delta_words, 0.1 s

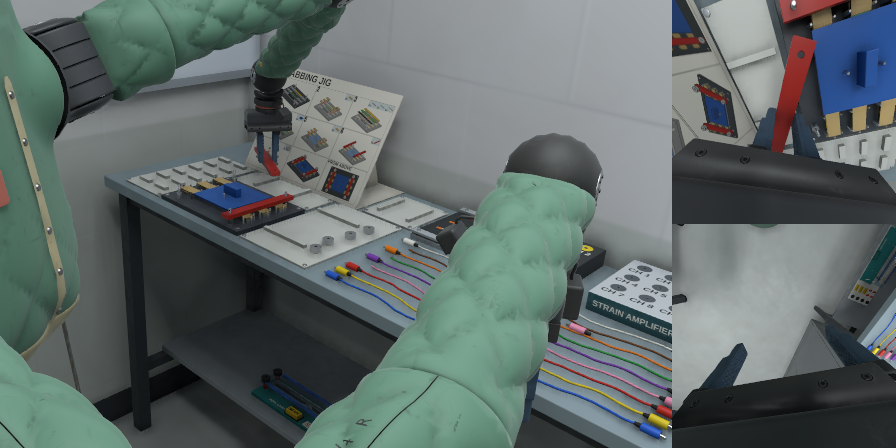R 209 428 637, 0 100 0, 19 0 98, 110. L -141 587 1781, 0 100 0, -96 0 -29, 23. Base. Camera 1500, 2 39 92, 100 -5 0

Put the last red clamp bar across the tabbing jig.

R right 0 L left 35 up 1 near 11 cw 14 close 9 B500500500
